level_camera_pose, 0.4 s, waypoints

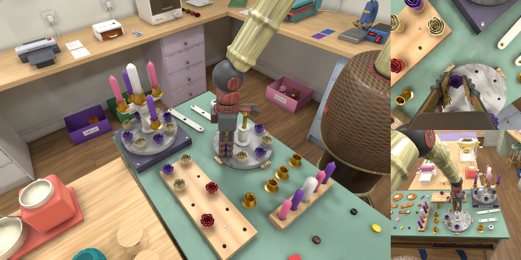R 60 586 504, -1 100 0, 4 0 100, 34. Camera 639, -5 70 71, 100 7 0
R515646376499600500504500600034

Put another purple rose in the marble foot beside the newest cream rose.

R515647376499600500504500600045
